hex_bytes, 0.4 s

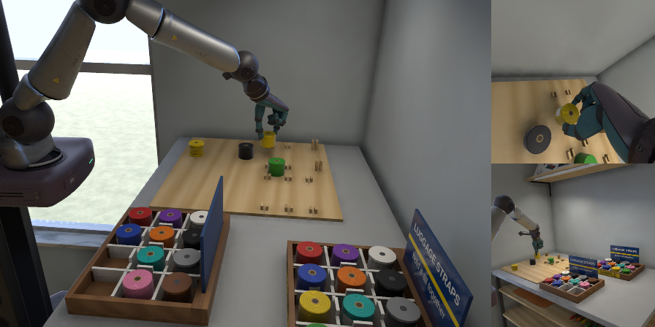R 76 374 1058, 0 100 0, 76 0 65, 26, tips 15 18 124, 15 74 126, 7 44 68, -9 40 60, -21 39 54. Base. Camera 455, 1 41 91, 100 -2 0

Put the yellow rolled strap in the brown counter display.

64738E783800800800E1B8008008008008008008008007E780180C7FA7FA80E7F1800800800
